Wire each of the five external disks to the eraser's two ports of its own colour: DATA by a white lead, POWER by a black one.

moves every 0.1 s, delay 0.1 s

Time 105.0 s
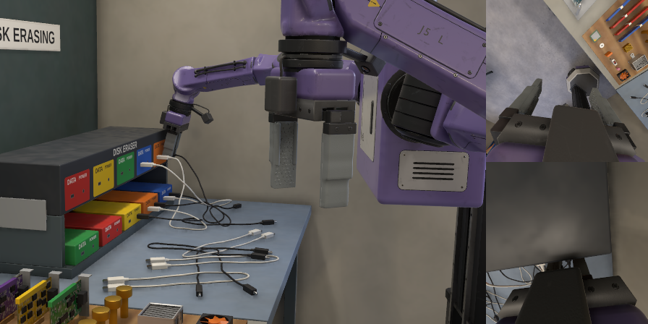C509 R449575712476597505518500598023e534510666 L520539421500600500457500590094e594524418

hold
L499500500
hold
hold
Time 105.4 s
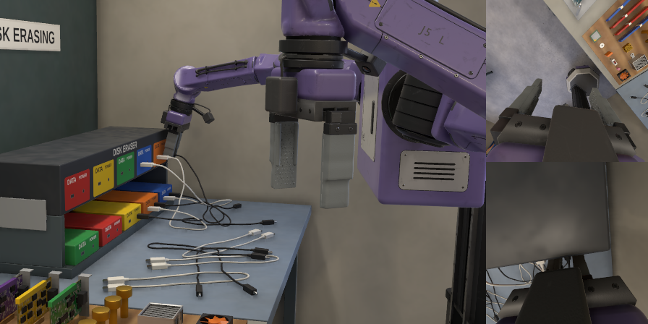C509 R450575712476597505518500598023e534510666 L520540421500600500457500590094e594524417

hold
hold
R501492500
R505485500500502500500
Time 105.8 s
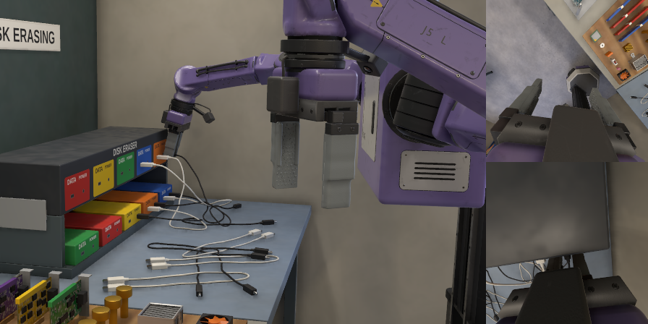C509 R450574712476597505518500598023e534510666 L520540420500600500457500590094e594524418

R519479500500508500500
R535481499500516500500
R552494499500527500500e564482531
R560510498500536500500
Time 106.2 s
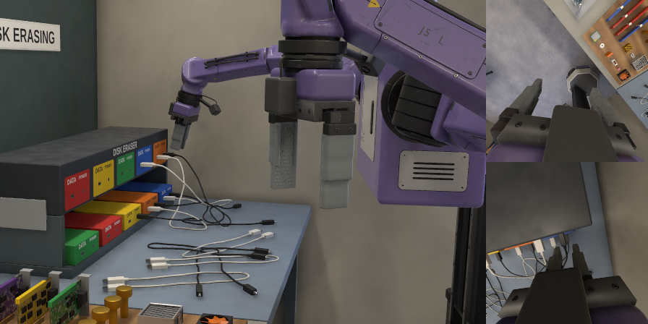C509 R457568712476597508530499595023e543503671 L520540420500600500457500590094e594524418

R556523499500543501500
R547528501500547501500
R536529504500549500500e521506506
R529528506500550500500e504500501
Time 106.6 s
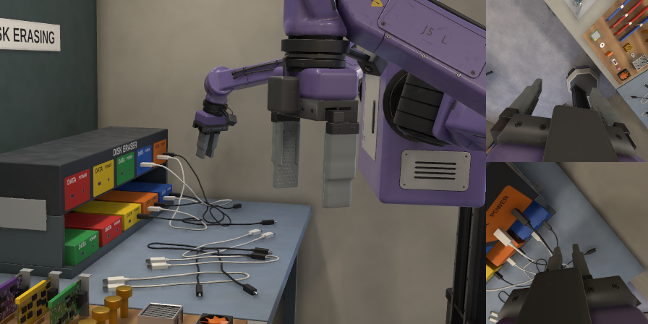C509 R477575711482596519574500567023e564503679 L520539421500600500457500590094e594524418

R526527507500550500500e493493497
R525526507501550500500e488491495
R528527507501550499500e487491494
R531526506501548499500e489495496
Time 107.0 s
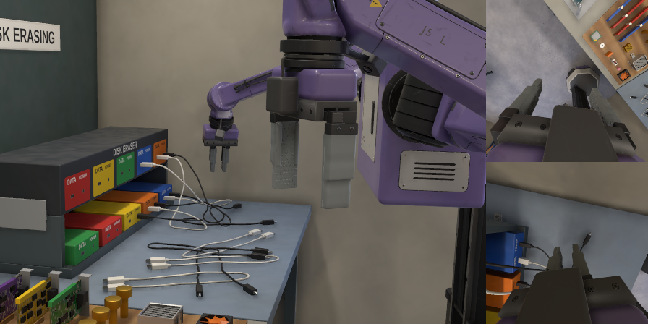C509 R486585713497596526599500512023e564502678 L520540420500600500457500590094e594524418

R531524505501544500500e493497497
R529521504501537500500e497500499
R522519502500527500500e497501499
R515517501500517500500e496503500
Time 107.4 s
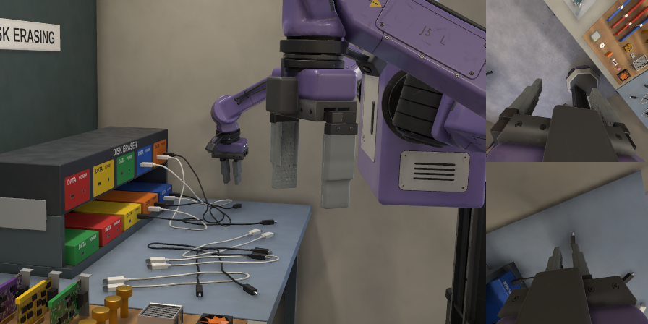C509 R497593715511596525592500461023e561501677 L520540421500600500457500590094e594524418

R508513500500509500500
R503508500
hold
hold
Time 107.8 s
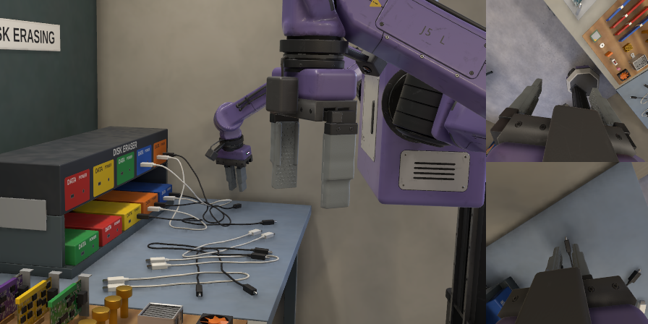C509 R500598715514596524587500450023e560502677 L520540421500600500457500590094e594524418

hold
R499505499500499500500
R499511499
R499521498500498500500
R499527498
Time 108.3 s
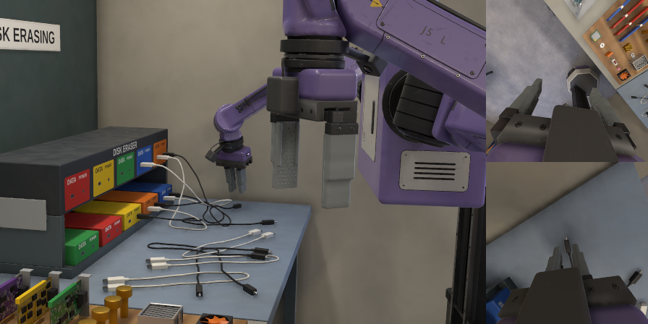C509 R499599715514596524587500451023e559502677 L520540420500600500457500590094e594524418

R499527498
R499522499
R500514499e498507500
R500507500
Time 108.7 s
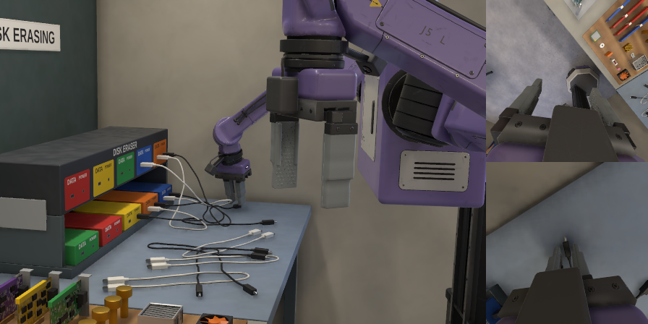C509 R499608714514596524588500452023e554505676 L520539421500600500457500590094e594524418

R500502500
R500500500500500500477
R500500500
hold
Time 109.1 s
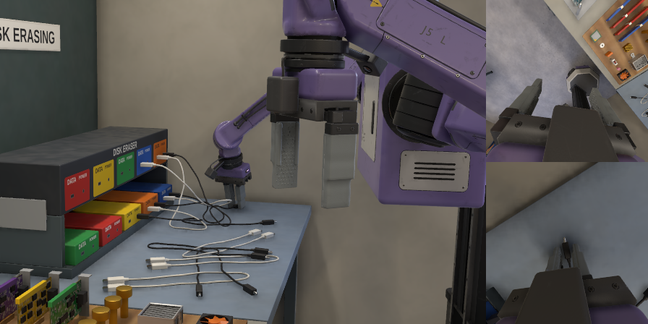C509 R499610714513596524588500452018e554507677 L520539421500600500457500590094e594524418

hold
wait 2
R500493500
R500484500
R500468500
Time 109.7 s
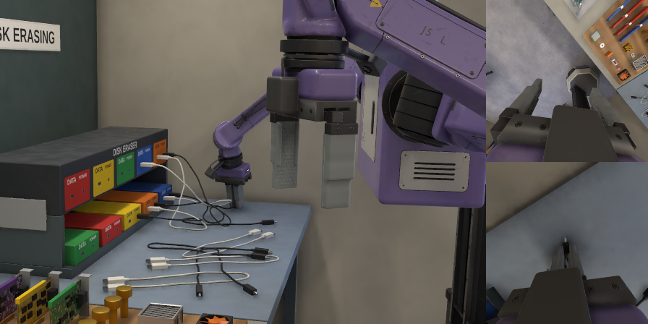C509 R499610714513596524588500452011e554506677 L520540421500600500457500590094e594524418

R501455500e522483503
R501445499500500500500e524480502
R499442497500497500500e521479500
R490450490500486499500e515481498
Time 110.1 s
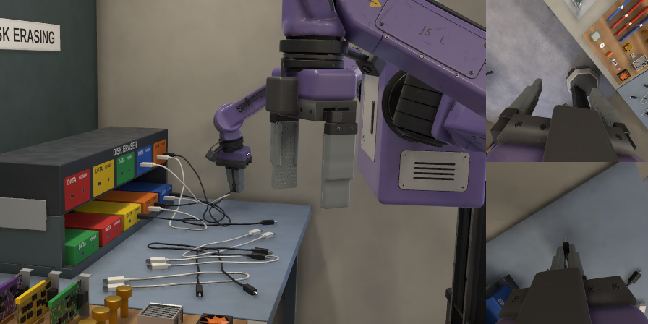C509 R499596714513596524588500452011e561501678 L520540421500600500457500590094e594524418

R480461481500474499500e510487498
R472475473501463499500e506495500
R468484468501457500500e505502502
R468489466500453500500e504506503
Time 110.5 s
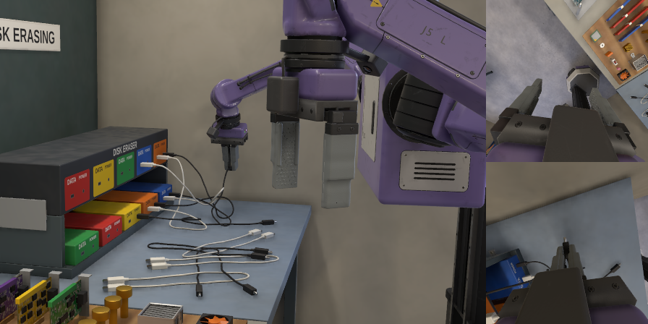C509 R493581709506596527597500477011e566496677 L520540421500600500457500590094e594524418

R468491465500452500500e503508503
R469492465500452500500e501509503
R469492465500453500500e499508502
R468492465499453500500e495507501
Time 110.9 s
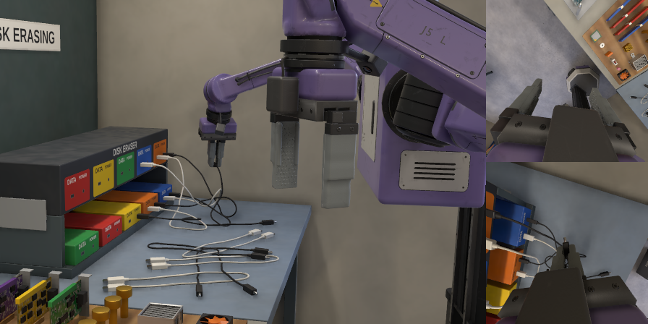C509 R481577697490596527594499535011e566498678 L520539421500600500457500590094e594524418

R466491466499453501500
R463491467499453501500
R460492469500455501500
R458494474500461500500
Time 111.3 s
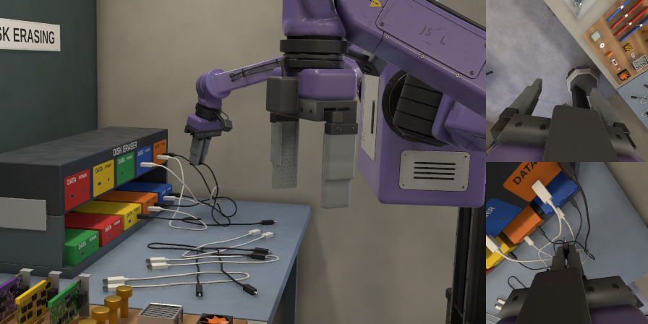C509 R469574685477596516559500581011e563499677 L520540421500600500457500591094e594524418

R458496481500469500500
R463498489500481500500
R470500496500491501500
R481501500500497501500
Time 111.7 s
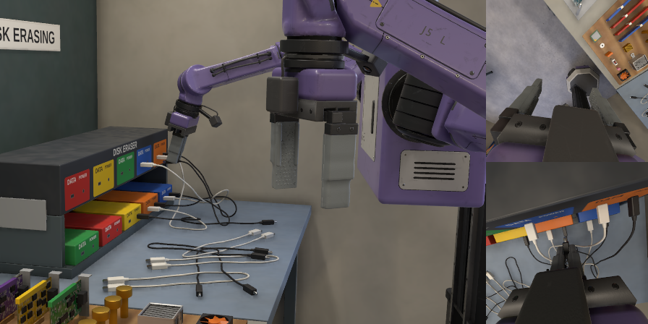C509 R454572677473596506521500598011e550497672 L520540420500600500457500590094e594524418

R490501502
hold
hold
R500499500
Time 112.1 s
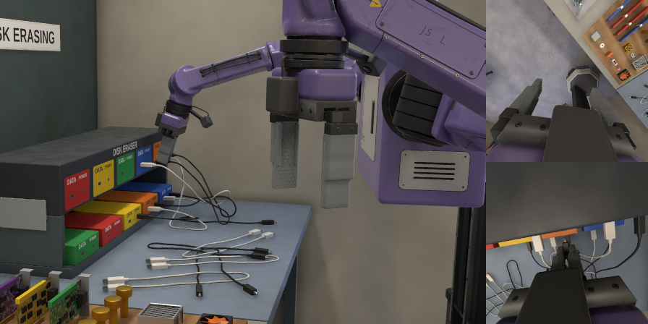C509 R449573678472596505518500598011e545497670 L520540421500600500457500590094e594524418

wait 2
R500500500
R498500500
R495500500499501500500
R493500501
R493500501
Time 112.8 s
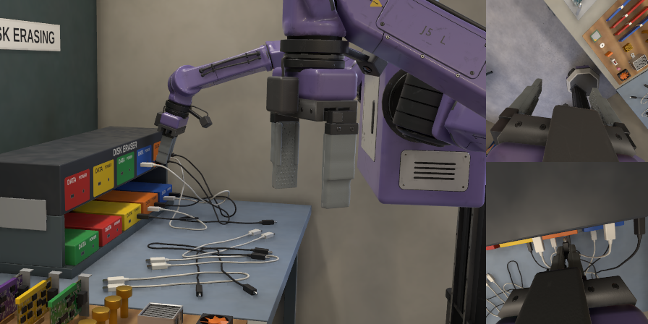C509 R449573678472596505519500598011e544497670 L520539421500600500457500590094e594524418

R493500501
R494500501
R494500501
R494500501
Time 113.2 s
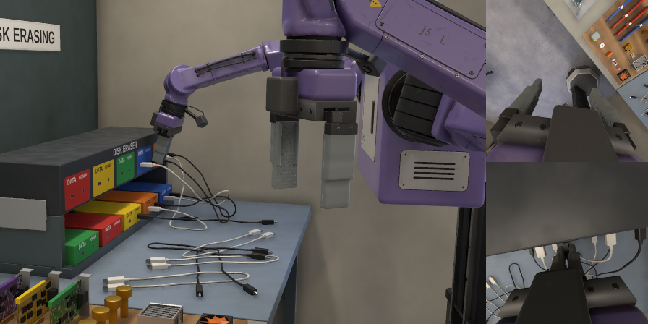C509 R446573678472596505519501598011e542497668 L520540421500600500457500590094e594524418

R492500502
R491500502
R490500502
R489500503
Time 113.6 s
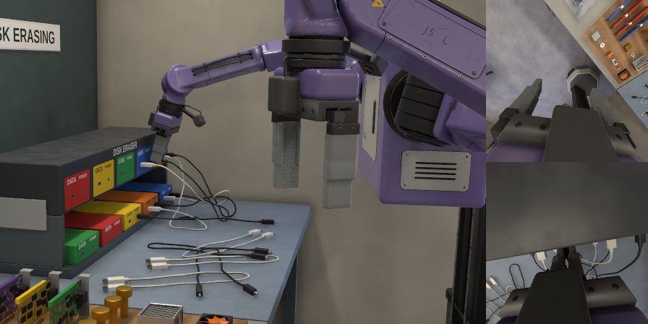C509 R445573678473596505519501598011e540498667 L520539420500600500457500591094e594524418

R487500503
R484500504
R482500503e492507497
R480501504501500503500e492506496
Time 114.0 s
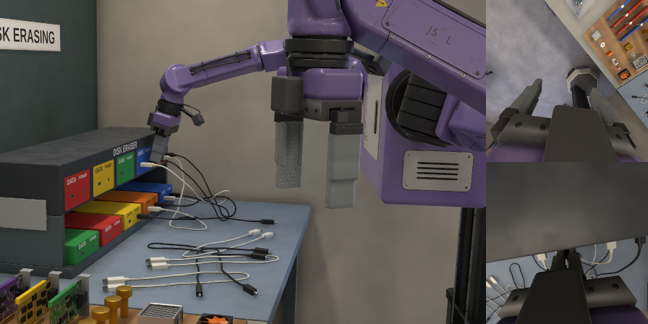C509 R445573678475597504519501598011e537499666 L521539420500600500458500591094e594524418

R478501504
R476501504 L494501502
R475501504
R494506502500500500500 L491501502 B500500500
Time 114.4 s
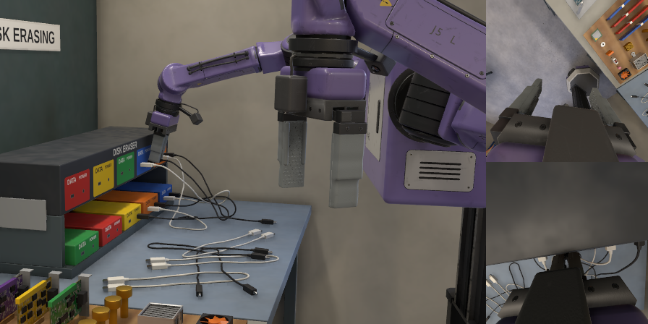C509 R444572678477597504518500598011e535500664 L522539420499600500458499591094e594524418

hold
hold
R499506500
R499506501
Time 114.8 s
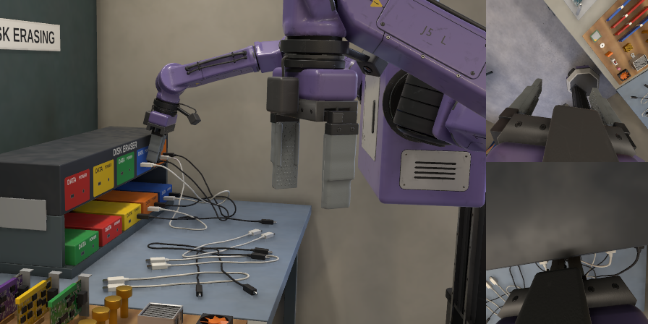C509 R442572679476597505518500598011e536499665 L520540420500600500458500591094e594524418

hold
R498507501499500499500 L497500501
R497507501500501501500
R496508502500501502500
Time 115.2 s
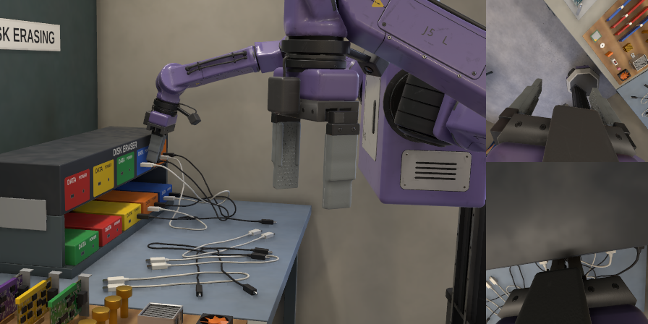C509 R442572679476597504518500598011e536500665 L520540420500600500458500591094e594524418

R495508502
R493508502 L498499502
R492508503
R491508503
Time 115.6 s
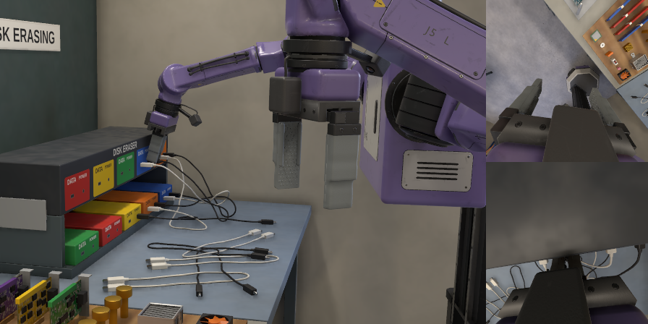C509 R442572679473596504519501598011e537500665 L521539420500600500458500591094e594524417

R490508503
R489508504
R487508504
R485508504 L495501502
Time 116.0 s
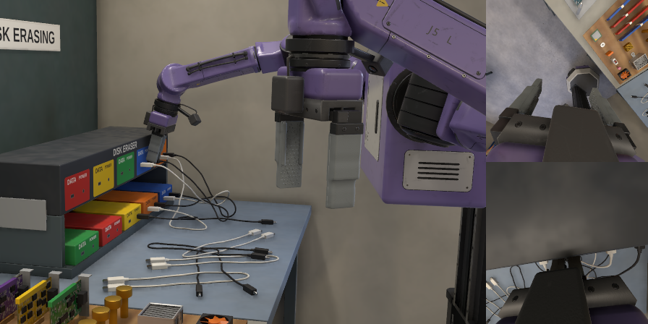C509 R442572679474597504518500598011e535500664 L521539420500600500458499591094e594524418

R484508504
R482508504
R481508504
R480508505
